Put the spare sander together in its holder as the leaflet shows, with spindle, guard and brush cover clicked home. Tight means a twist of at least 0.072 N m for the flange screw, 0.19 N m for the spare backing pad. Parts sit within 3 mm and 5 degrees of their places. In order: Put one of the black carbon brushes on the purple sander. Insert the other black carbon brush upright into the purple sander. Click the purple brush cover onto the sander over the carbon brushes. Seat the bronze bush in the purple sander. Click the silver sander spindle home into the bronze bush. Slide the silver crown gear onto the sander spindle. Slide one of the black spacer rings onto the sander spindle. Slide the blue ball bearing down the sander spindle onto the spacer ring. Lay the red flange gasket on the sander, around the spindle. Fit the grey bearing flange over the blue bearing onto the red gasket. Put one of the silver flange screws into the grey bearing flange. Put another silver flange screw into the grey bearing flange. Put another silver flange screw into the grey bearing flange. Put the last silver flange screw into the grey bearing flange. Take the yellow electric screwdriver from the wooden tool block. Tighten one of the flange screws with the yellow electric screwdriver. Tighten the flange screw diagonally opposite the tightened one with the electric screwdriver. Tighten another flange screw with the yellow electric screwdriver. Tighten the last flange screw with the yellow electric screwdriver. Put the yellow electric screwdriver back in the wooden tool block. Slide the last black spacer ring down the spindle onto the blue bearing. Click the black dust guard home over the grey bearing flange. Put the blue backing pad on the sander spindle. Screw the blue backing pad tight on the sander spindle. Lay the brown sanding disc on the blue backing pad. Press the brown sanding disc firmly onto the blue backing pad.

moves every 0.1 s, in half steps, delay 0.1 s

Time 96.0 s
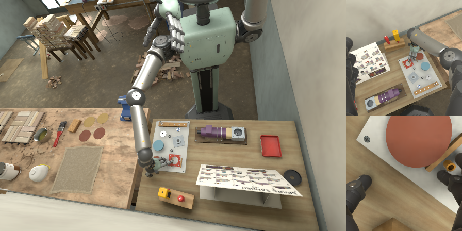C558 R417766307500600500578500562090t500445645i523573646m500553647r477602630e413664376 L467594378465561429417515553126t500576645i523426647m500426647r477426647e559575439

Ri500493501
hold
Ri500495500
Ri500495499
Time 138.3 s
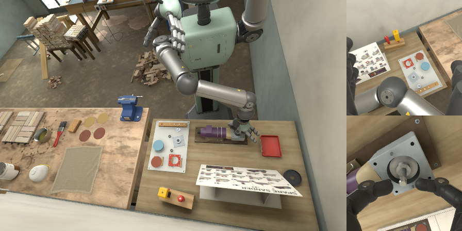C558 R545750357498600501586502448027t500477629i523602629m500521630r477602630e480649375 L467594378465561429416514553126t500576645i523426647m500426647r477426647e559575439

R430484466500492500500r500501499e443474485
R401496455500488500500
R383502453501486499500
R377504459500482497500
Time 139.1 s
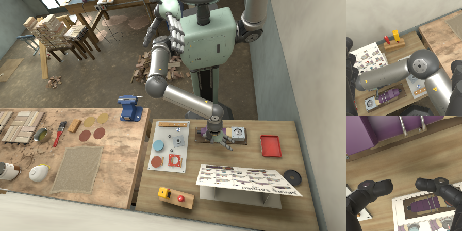C558 R504747341500600499594500466027t500477629i523603629m500521630r477601630e445640371 L467594378465561429417515553126t500576645i523426647m500426647r477426647e559575438

R373512484501478499500
R374514488500478497500
R374516494499480499500e406516528
R375518501500480500500e405522533
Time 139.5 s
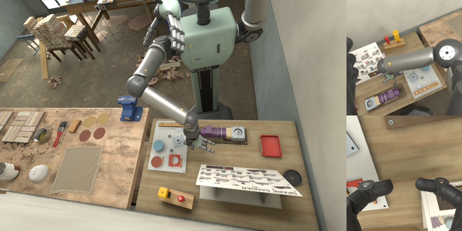C558 R480749336502600500598498481027t500477629i523603629m500521630r477601630e423640374 L467594378465561429417515553126t500576645i523426647m500426647r477426647e559575438

R375522507501482499500e408528539
R384526510501484499500e415538541
R398530513500486500500e429540538
R425530513499490501500
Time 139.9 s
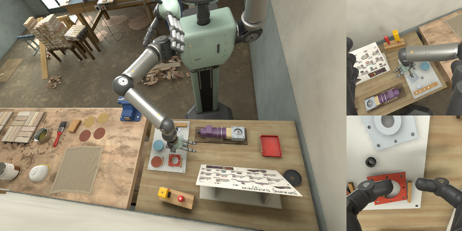C558 R453754336504600500600496495027t500477629i523603629m500521630r477601630e402646383 L467594378465561429417515553126t500576645i523426647m500426647r477426647e559575438

R454528510
R481520506500498500500
R496508504
hold
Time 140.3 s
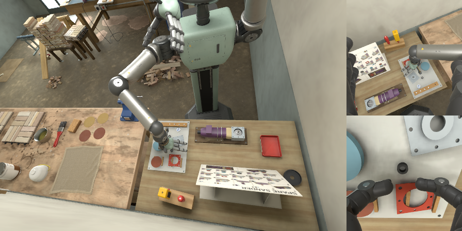C558 R438761338504600500600496501027t500477629i523603629m500521630r477601630e395651387 L466594378465561429417515553126t500576645i523426647m500426647r477426647e559575438

hold
hold
hold
hold
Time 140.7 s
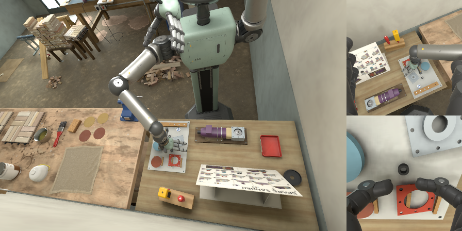C558 R438761338504600500600496502027t500477629i523603629m500521630r477601630e395651388 L467594378465561429417515553126t500576645i523426647m500426647r477426647e559575438

R504496502
hold
hold
R503498503
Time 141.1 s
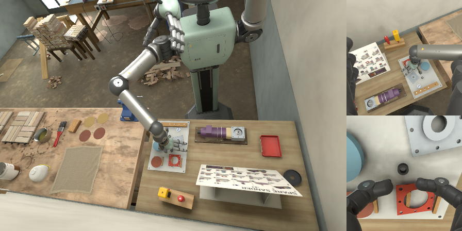C558 R438761338504600500600496502027t500477629i523603629m500521630r477601630e395651387 L467594378465561429417515553126t500576645i523426647m500426647r477426647e559575438

hold
R503500503t500502500m500499500
R503510503t500501500r500501499
R501522501t500503499i500498501m500495498r500499500
R501528501t500502500i500500499m500498500r500501499
R501530501t500502499i500500499m500497499
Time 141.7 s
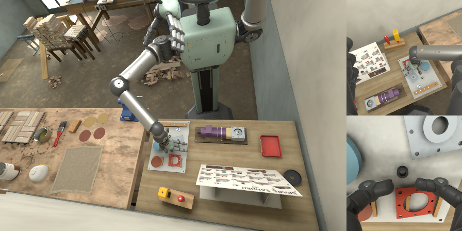C558 R438764338504600500600496502024t500478629i523602630m500520630r477600631e395652387 L467594378465561429417515553126t500576645i523426647m500426647r477426647e559575438

R503524503t500500501i500502498m500501501
R501516501t500500499i500501500m500499500
Rt500500501m500501501r500504497
R503500503
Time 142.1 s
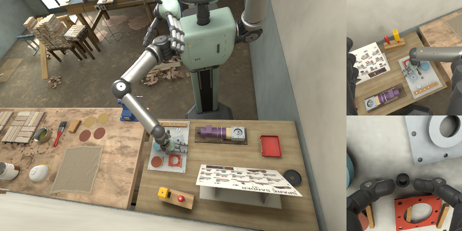C558 R438770338504600500600496502021t500479629i523603629m500518630r477600632e396655386 L467594378465561429417515553126t500576645i523426647m500426647r477426647e559575438

Rr500502498
hold
Rt500502500m500499500
Rt500505500m500495501
Rm500495500
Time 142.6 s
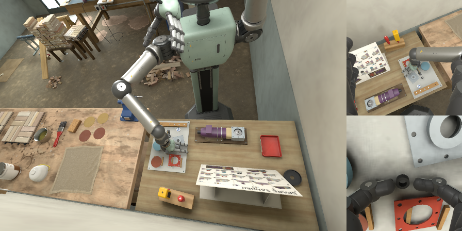C558 R438770338504600500600496502022t500480629i523602630m500519630r477603629e397656386 L467594378465561429417515553126t500576645i523426647m500426647r477426647e559575438

Rt500504500m500495500
Rt500504500m500495500
Rt500501500m500498500
Rt500500498m500497498r500499501
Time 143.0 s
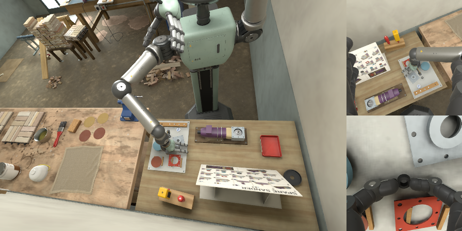C558 R438770338504600500600496502013t500484630i523602630m500514631r477603629e396656386 L467594378465561429417515553126t500576645i523426647m500426647r477426647e559575438

Rt500501497i500497502m500495496r500495504
Ri500496504m500495497r500494505
Rt500503499i500495504m500494498r500494505
Rt500504499i500494505r500494505
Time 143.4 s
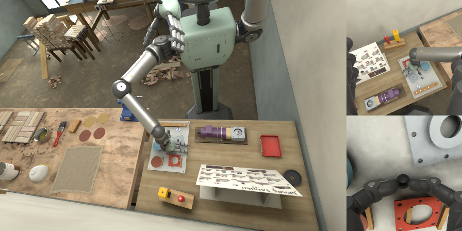C558 R438770338504600500600496502012t500483628i523599632m500513630r477598633e396656386 L467594378465561429417515553126t500576645i523426647m500426647r477426647e559575438

Rt500505499i500494505m500493498r500494505
Rt500505498i500494505m500493497r500493505
R501496501t500506497i500495504m500491496
R504474502m500491495r500497502
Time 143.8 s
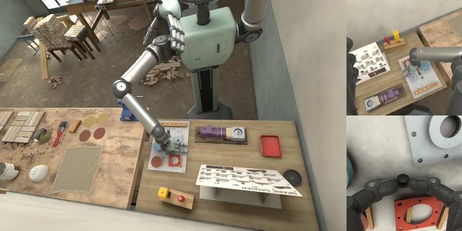C558 R438770338504600500600496502011t500484629i523594637m500513631r477593637e396656386 L467594378465561429417515553126t500576645i523426647m500426647r477426647e559575438

R516450499t500507497r500496502
R547438495i500498501r500495503e517466489
R581440490e545466472
R607446488500502500500m500490495r500495503e561476463
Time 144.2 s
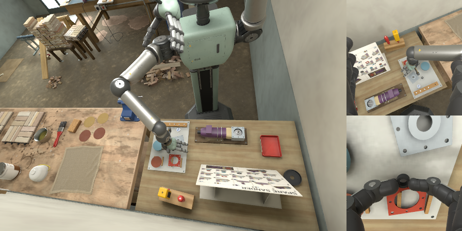C558 R445760337504600500600496502011t500484629i523589640m500513631r477586641e397651386 L466594378465561429417515553126t500576645i523426647m500426647r477426647e559575438

R619458493500502500500e574486459
R626466498e584490458
R627472502500502500500e585494462
R626476509e589496467
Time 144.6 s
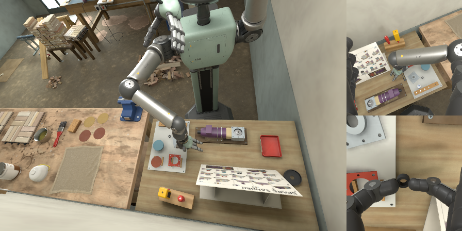C558 R470751336504600500600496501011t500484629i523585643m500513631r477582644e412647377 L467594377465561429416515553126t500576645i523426647m500426647r477426647e559575438

R627478513e593498471
R627480519e593500477
R626482525499502499500e595500482
R626484530
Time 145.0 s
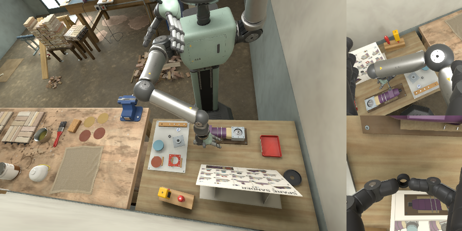C558 R494747338504600500600496500011t500484629i523585643m500513631r477582644e432646371 L467594378465561429416515553126t500576645i523426647m500426647r477426647e559575439

R623486533500502500500
R623488539
R619488543
R610490545497502500500e599504512
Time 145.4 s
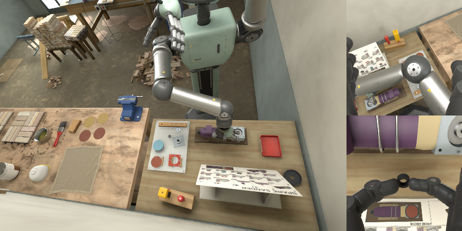C558 R525744346504600500600496498011t500484629i523585643m500513631r477582644e454647369 L467594378465561429416515553126t500576645i523426647m500426647r477426647e558575439

R602494548e589502516
R575498540e566504515
R550500530
R523500516
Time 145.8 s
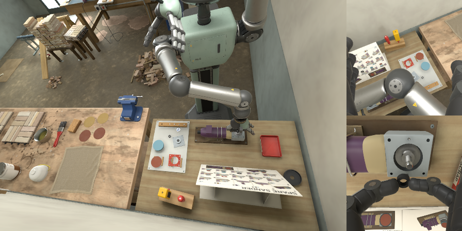C558 R543744354504600499600496497011t500484629i523585643m500513631r477582644e473647373 L467594378465561429416515553126t500576645i523426647m500426647r477426647e559575439

hold
hold
R499498501
hold
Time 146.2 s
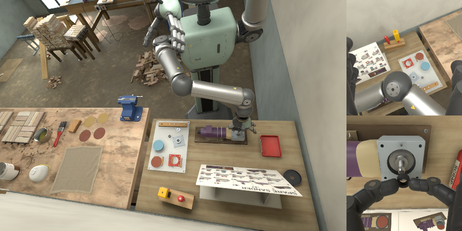C558 R546744356504600499600496497011t500484629i523585643m500513631r477582644e475648373 L467594378465561429417515553126t500576645i523426647m500426647r477426647e559575439

hold
R500500503
R498504504501500501500
R497506506
R498506507501500501500
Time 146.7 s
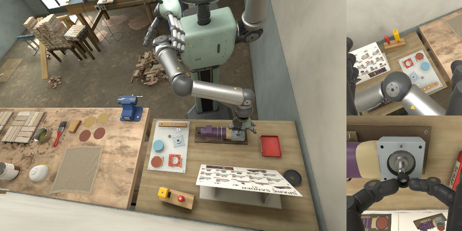C558 R546745357503600500600497497011t500484629i523585643m500513631r477582644e476648373 L467594378465561429416515553126t500576645i523426647m500426647r477426647e559575439

R498506504
R498506504
R498506504
R500506503
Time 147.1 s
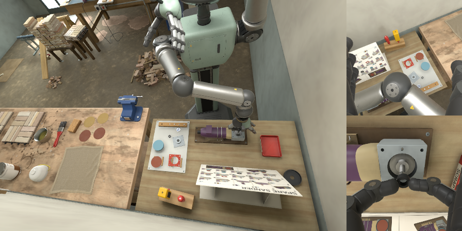C558 R546746357503600500600497497011t500484629i523585643m500513631r477582644e476649373 L467594378465561429416514553126t500576645i523426647m500426647r477426647e559575439

R499504501
R499502501
R500504503
R500508503
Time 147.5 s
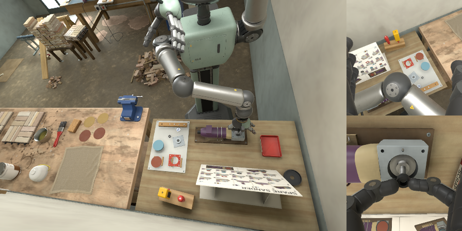C558 R546747357503600500600497497011t500484629i523585643m500513631r477582644e476650373 L467594378465561429416515553126t500576645i523426647m500426647r477426647e559575439

R500510503
R500508503
R500508503
R501508501
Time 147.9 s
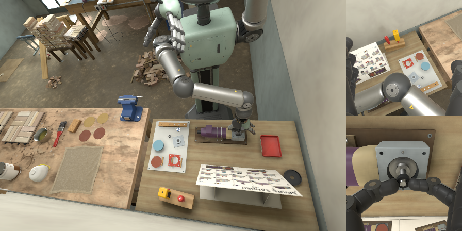C558 R546749357503600500600497497011t500484629i523585643m500513631r477582644e476651373 L467594378465561429416515553126t500576645i523426647m500426647r477426647e559575439

R501508501
R500508503
R500510503
R500510503
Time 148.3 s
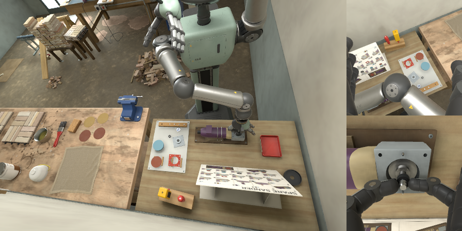C558 R546752357503600500600497497011t500484629i523585643m500513631r477582644e477653373 L467594378465561429417515553126t500576645i523426647m500426647r477426647e559575439

R500510503
R500508503
R500506503
hold
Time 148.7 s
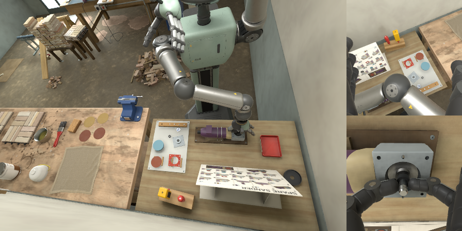C558 R546754357503600500600497497011t500484629i523585643m500513631r477582644e477654373 L467594378465561429416515553126t500576645i523426647m500426647r477426647e559575439

hold
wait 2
Rt500504498i500503498m500492496
Rt500502499i500501499m500497499
Rt500499500i500501500m500501500
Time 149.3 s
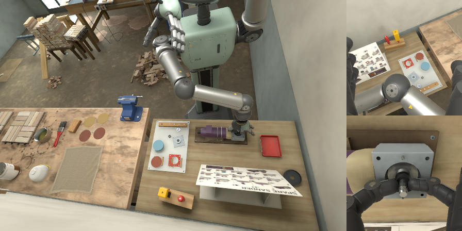C558 R546754357503600500600497497011t500484630i523585643m500512631r477582644e477655373 L467594378465561429416515553126t500576645i523426647m500426647r477426647e559575439

hold
Rt500499500i500502499m500502500
Rt500498500m500502500
Rt500496500i500503498m500504500r500503499
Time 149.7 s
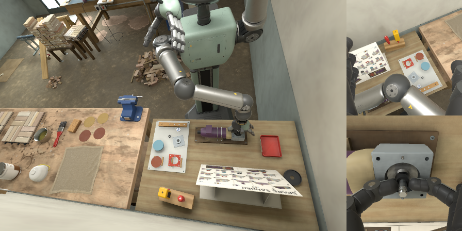C558 R546754358503600500600497497013t500483630i523585643m500514631r477582644e477655373 L467594378465561429416515553126t500576645i523426647m500426647r477426647e559575439

Rt500493500i500507495m500507500r500508495
Rt500493500i500510493m500508500r500513491
Ri500509494r500512491
Rt500497499i500513490r500510492
